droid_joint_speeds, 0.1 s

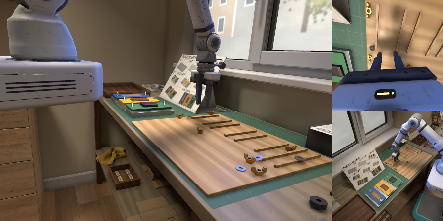R joints 8 51 102 1 27 -7, 591 -71 89, 0 1 -100, -4 -100 -1, 33. Torso joints 610. Base. Camera -95 -633 270, 64 73 -24, 76 -65 5

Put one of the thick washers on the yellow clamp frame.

[0.45, 0.01, -0.05, -0.03, 0.04, -0.28, 0.70, 0.000, 0.000, 0.000, 0.00]
